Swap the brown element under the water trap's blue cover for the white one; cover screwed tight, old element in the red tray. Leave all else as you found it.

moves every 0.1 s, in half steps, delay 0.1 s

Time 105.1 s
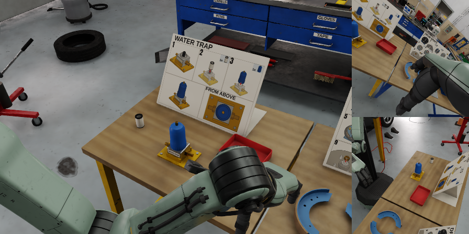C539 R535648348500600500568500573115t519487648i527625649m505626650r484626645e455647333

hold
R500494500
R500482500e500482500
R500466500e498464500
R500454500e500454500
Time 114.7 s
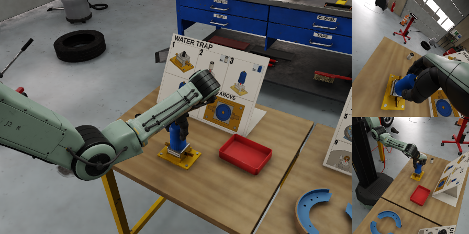C539 R490679450501600500429500570045t521524649i532587650m508589650r487551567e449622381

R500500504498446502500
R500500506500478502500
R500500504500494500500
hold
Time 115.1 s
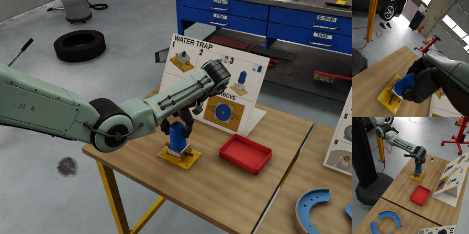C539 R490679450500600500410500543045t521524649i532587650m508589650r487551567e454616386

hold
Rt499514498i499494499m500494499
R498500502500504502500t500501500i500499500m500499500
R498500502500506500500t500499500i500501500m500501500
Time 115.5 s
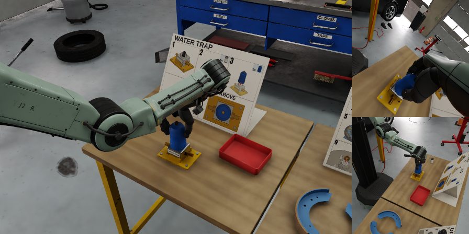C539 R490678450500600500410500543046t521523649i532587650m508589650r487551567e454616386

R498502502500510500500
R498502502500538502500t500500499i500501500m500501500
R500502500500568502500i500501500m500502500
R498500498500582500500t500497500i500505500m500505500
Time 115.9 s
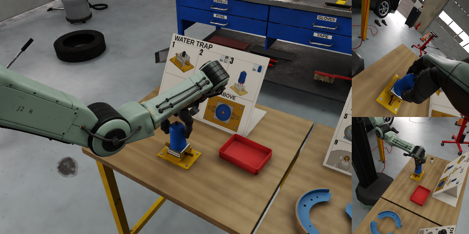C539 R490679450500600500421500561050t521520649i532589650m508590650r487551567e449623380

R498500498500586500500t500496500i499506500r500498505
R498500498500584500500t499496501r500498506
R498500500500582500500t499499500r500499506
R500502500500580500500r500499507
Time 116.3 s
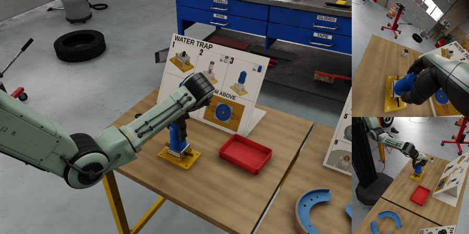C539 R490678450500600499472501596059t520516649i531595650m508595650r487549572e434633369

R500502500502576500500r500499506
R500500498502572498500r500499505
R498500500500568498500
R498500500500564498500
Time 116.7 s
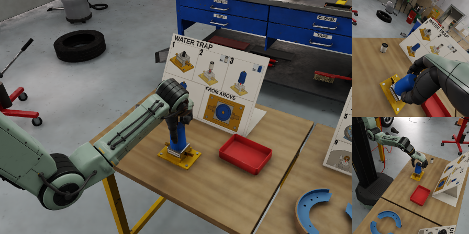C539 R490679450500600500528500596058t520517649i531595650m508595650r487548579e423638362

R500500500500562498500r500500501
R500500500500562500500
R500500500500562500500
R500502500500560498500
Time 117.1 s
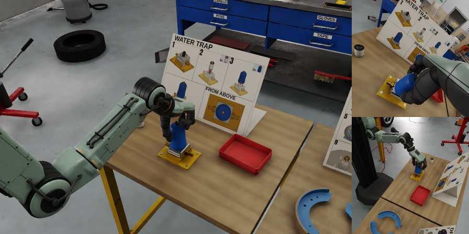C539 R490678450499600500569500572058t520517649i531595650m508595650r487548580e417640361

R500500500498560498500
R500500500498564500500
R500500502498566500500
R500500502498568500500
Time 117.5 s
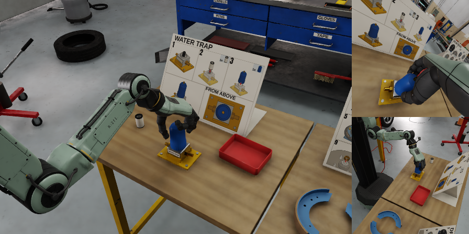C539 R490679450499600501595500533058t520517649i531595650m508595650r487548580e416639366

R500500500498570500500
R500500500498574500500
R500500500498578500500
R500500502498582500500
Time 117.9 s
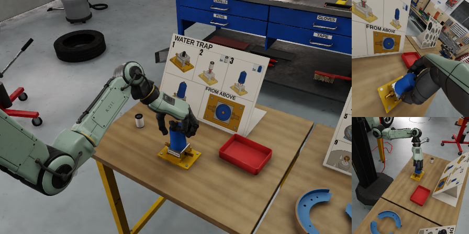C539 R490679450500600501598501479058t520517649i531595650m508595650r487548580e420634378

R500498502498568500500t500503500i500496500m500497500
R500498500498536500500t500507500i500493500m500493500
Rt500510500i500490500m500490500
Rt499510500i500494500m500495500
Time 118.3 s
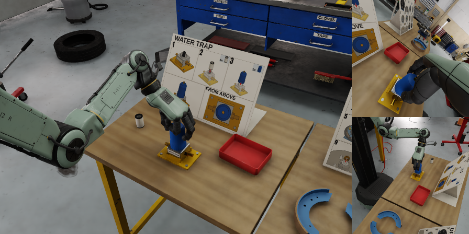C539 R490679450500600501582500443050t520521649i531590650m508591650r487548580e423630387

R500500500498482500500t500501499i499498499m500499499
R498500500498448500500t500508498i499496499m500497498r500500497
R498500500500424500500t501515497i499492498m500493497r500500496
R500498498502418500500t501516497i499491498
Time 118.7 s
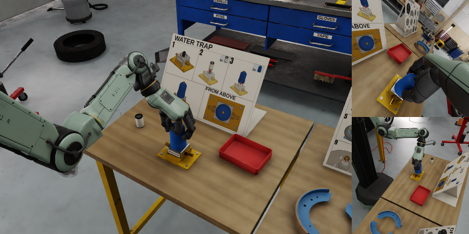C539 R490679450500600499594500466047t520523648i531589650m508590650r487548578e420634379

R500498498502422500500t501517497i499489498m500490498r500500496
R500498500502426500500
R500498500502430500500r500500497
R498498500502432500500t500517497r500501497
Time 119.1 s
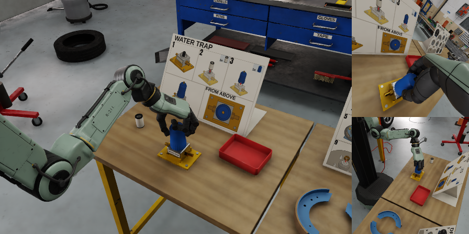C539 R490679450499600500597501523046t520524648i531588650m508589650r487548574e417639366

R498498500502436500500
R500498500502438500500r500501497
R500498500502438500500
R498498500502438500500r500501497
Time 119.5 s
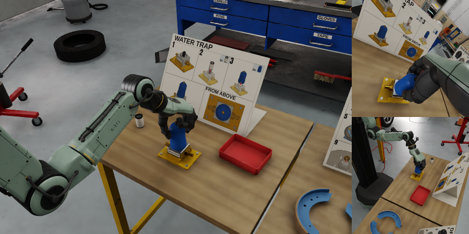C539 R490679450500600500575500566046t520524648i531588650m508589650r487550570e417640361

R498498500500440500500
R500498500500438500500
R500498500502438502500r500502499
R500498500500436502500
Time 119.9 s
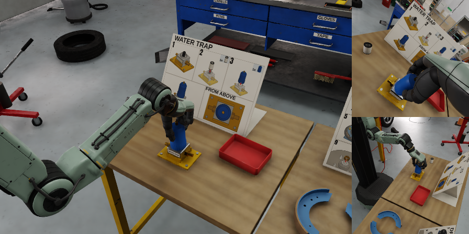C539 R490679450500600500537500593046t519523648i531588650m508589650r487550568e423638363

R500498500500432500500
R500498500500428500500
R500498500500424502500
R500498500500420502500
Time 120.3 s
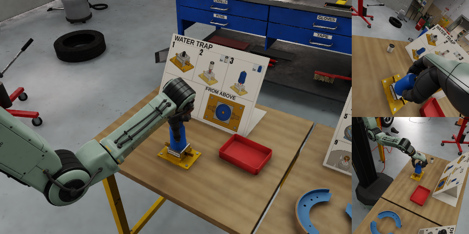C539 R490679450501600500484500599046t519523648i531588650m508588650r487552567e435633369

R498498500500418500500
R498498500500416500500
R500498500500414502500
R498498500498418502500t502514498i499493499m500494498
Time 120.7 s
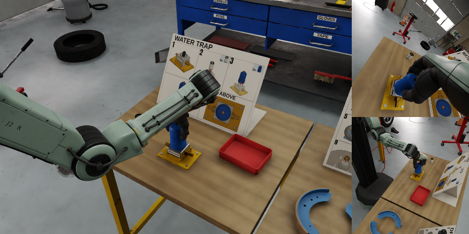C539 R490679450501600501429500570046t519523648i531587650m508588650r487552567e449622381

R498498500498446500500t501505499i500497499m500498499
R498498500500478500500t499500500i500501500m500501500
Rt499500500
Rt499500500i500501500m500501500
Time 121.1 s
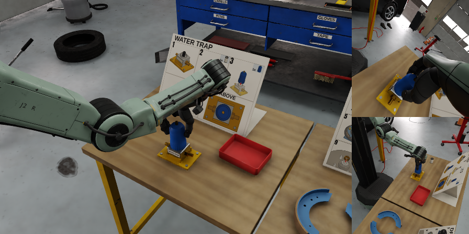C539 R490678450500600500409500542049t520521649i531588650m508589650r487552567e454616386

Ri500501500m500501500
Rt500499500i500503500m500503500
Rt500496500i500505500m500505500r500499503
Rt500496500i500505500r500499506
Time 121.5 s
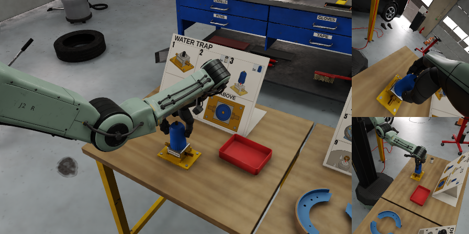C539 R490678450500600500410500543052t519520649i531590650m508591650r487552567e454616386

R500500500500506500500r500499506
R500500500500518500500t501500500r500499506
R502500500500536500500r500498505
R500502500500560500500r500498505
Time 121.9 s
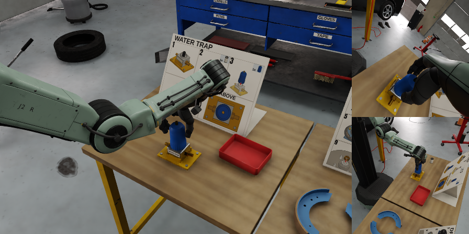C539 R490678450500600500414500552059t519517649i531594650m508595650r487550575e451619383

R500500498500576500500t500501500
R498500498500582500500r500499502
R498500500500582500500
R500502500500582498500r500500501
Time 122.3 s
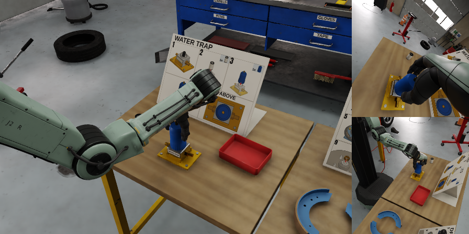C539 R490678450499600499456500590058t520517649i531594650m508595650r487548579e439631372

R500502500502578498500
R500500500502574498500
R500500500500570498500
R498500500500568498500
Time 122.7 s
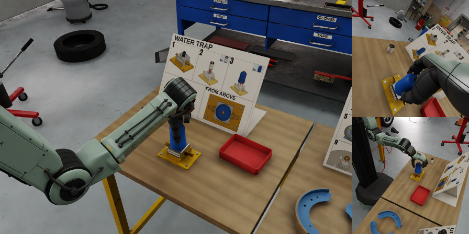C539 R490678450499600500513500599058t520518649i531594650m508595650r487549580e426637364

R500500500500566498500
R500500502500564498500
R500502502500562498500
R500502500500560498500
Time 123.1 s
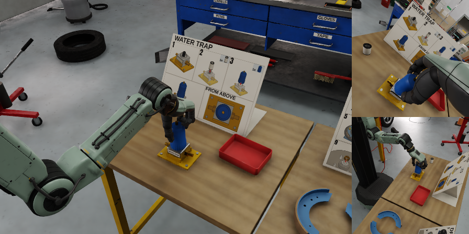C539 R490678450499600500559501581058t520518649i531594650m508595650r487549580e418639361

R500500500500560498500
R498500500500562498500
R498500500498562500500
R500502502498562500500
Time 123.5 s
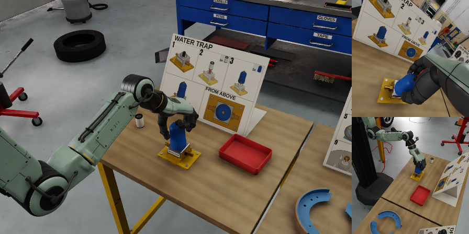C539 R490678450500600501589500546058t520518649i531594650m508595650r487549580e416639364

R500502502498566498500
R500500500498570500500
R500500500498576500500
R500500502498580500500
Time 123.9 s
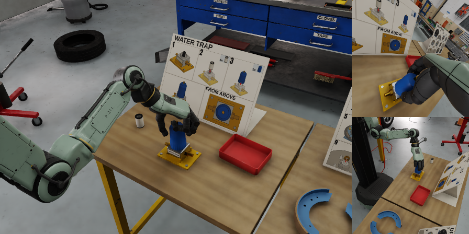C539 R490679450500600501600500495058t520518649i531594650m508595650r487549580e418636374

R500500502496580500500
R500498500496570500500t500503500i500497500m500497500
R500498500498540500500t500506500i500494500m500494500
R500498500498512502500t500509500i500491500m500491500
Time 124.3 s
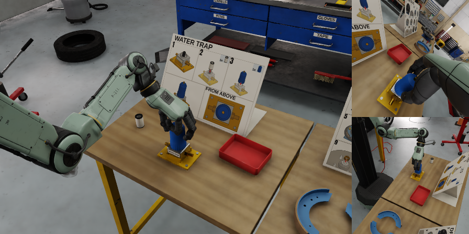C539 R490679450501600501583500444055t520519649i531593650m508593650r487549580e423630387

R498500498498500502500t500501500i499500500m501500500
R498500500498484500500t500506499i499498500m500498499r500500499
R498500500500450500500t500513498i499495499m500495498r500500496
R500500500500424500500t501517497i499491499m500492498
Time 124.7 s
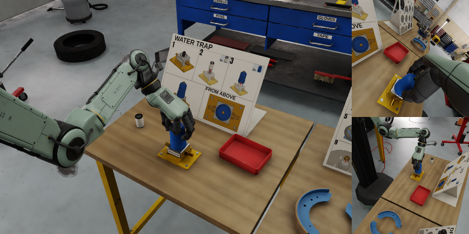C539 R490679450500600500587500451048t520523649i531590650m508590650r487549579e422632383

R500498498500418500500r500500496
R500498498500422500500t501517497i499490499m500490498r500500497
R500498500502426500500t500517497i499490498r500500497
R500500500502430500500r500500497
